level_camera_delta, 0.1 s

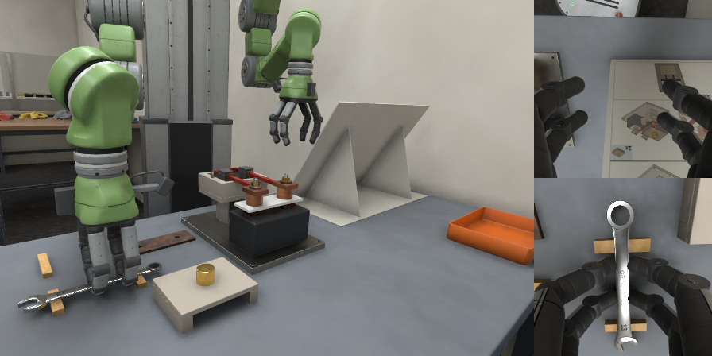R -203 255 401, 0 100 0, 62 0 -78, 7, tips 18 -12 146, 18 11 146, -18 12 145, -18 -12 146. L 76 101 814, 0 100 0, 78 0 63, 71, tips 18 44 147, 18 -43 146, -18 -44 147, -18 44 146. Base. Camera 271, 1 25 97, 100 -5 0

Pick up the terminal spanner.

R500498500500500500493t500512495i500483492m500483493r500518492 L500500500500500500501t500500500i500500500m500500500r500500500 B500500500
